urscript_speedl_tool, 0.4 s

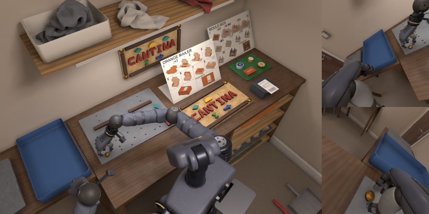R -338 1207 692, 0 100 0, -84 0 -54, 20, tips 15 22 124, 15 71 126, 7 44 75, -10 40 66, -21 39 59. L -325 994 385, 0 100 0, 74 0 -67, 96, tips 15 12 123, 21 -106 124, 4 -106 125, -13 -107 122, -28 -104 102. Base. Camera 1246, -2 76 65, 100 3 0

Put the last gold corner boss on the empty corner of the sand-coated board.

speedl(in_tool([0.000, -0.001, 0.027, 0.00, 0.00, 0.00]), a=5) # right
rq_move(200) # right
set_thumb([0.000, 0.000, 0.000]) # right
set_index([0.000, 0.000, 0.000]) # right
set_middle([0.000, 0.000, 0.000]) # right
set_ring([0.000, 0.000, 0.000]) # right
set_little([0.000, 0.000, 0.000]) # right
speedl(in_tool([0.000, 0.000, 0.000, 0.00, 0.00, 0.00]), a=5) # left
rq_move(0) # left
set_thumb([0.000, 0.000, 0.000]) # left
set_index([0.000, 0.000, 0.000]) # left
set_middle([0.000, 0.000, 0.000]) # left
set_ring([0.000, 0.000, 0.000]) # left
set_little([0.000, 0.000, 0.000]) # left
set_base([0.000, 0.000, 0.000])
